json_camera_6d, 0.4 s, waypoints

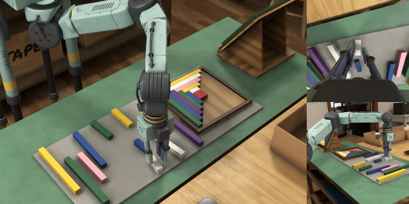R 6 147 1225, 0 75 66, -88 32 -36, 25. Base. Camera 1769, 0 -75 -66
{"arm": {"position": [0.006, 0.147, 1.225], "rotation": [0.476, 0.580, -0.661, -0.879, 0.317, -0.355], "gripper": 0.025}, "base": [0.000, 0.000, 0.000]}

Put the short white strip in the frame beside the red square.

{"arm": {"position": [0.006, 0.160, 1.236], "rotation": [0.475, 0.580, -0.662, -0.880, 0.316, -0.355], "gripper": 0.025}, "base": [0.000, 0.000, 0.000]}
